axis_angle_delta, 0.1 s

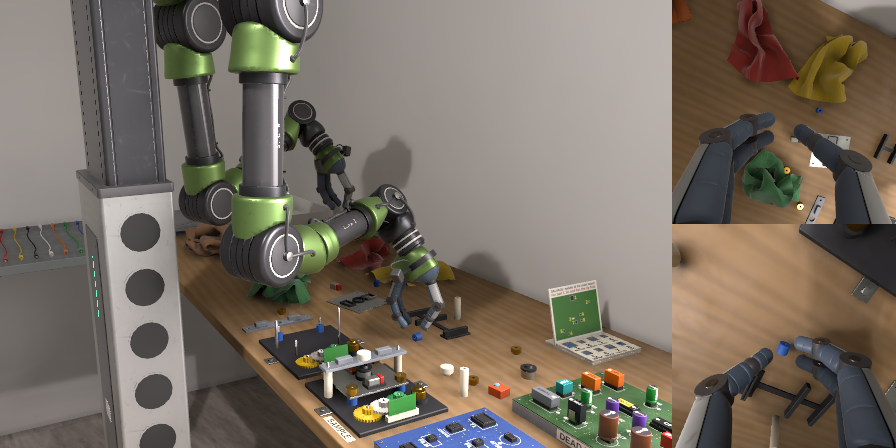R 395 -155 845, 0 1 -100, -53 85 0, 24, tips 0 -21 146, 12 20 147, -12 20 147. L 467 289 1005, 27 5 -96, 29 -96 3, 20, tips 0 20 146, 12 -18 147, -12 -18 147. Base. Camera -327 -1188 1330, 46 86 -22, 88 -47 -2

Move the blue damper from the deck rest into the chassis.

right position: 0.0 0.1 -1.7; rotation: 0.00 0.02 -1.00 2.6; gripper: 2.3; thumb: 0.0 0.0 0.0; index: 0.0 0.0 0.0; middle: 0.0 0.0 0.0
left gripper: 2.0; thumb: 0.0 0.0 0.0; index: 0.0 0.0 0.0; middle: 0.0 0.0 0.0
base: 0.0 0.0 0.0
